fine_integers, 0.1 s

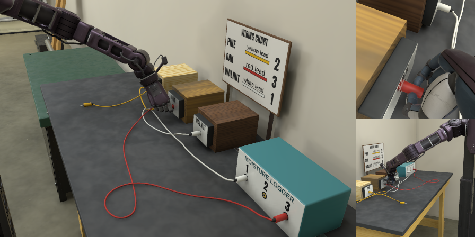R 50 -684 38, 25 -45 -86, -96 4 -29, 4, tips 14 26 91, 15 49 93, 5 38 53, -9 36 47, -18 35 43. Base. Camera -967 -229 586, 80 -39 -46, -43 -90 2
5005,-68434,3829,19500,-21703,7809,442,1447,2647,9104,1533,4939,9257,534,3759,5288,-851,3588,4709,-1838,3503,4275,0,0,0

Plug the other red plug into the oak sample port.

5074,-68358,3764,19517,-21702,7796,1462,1347,1647,9004,1433,6039,9157,534,3659,5488,-851,3588,4809,-1784,3429,4353,0,14,2
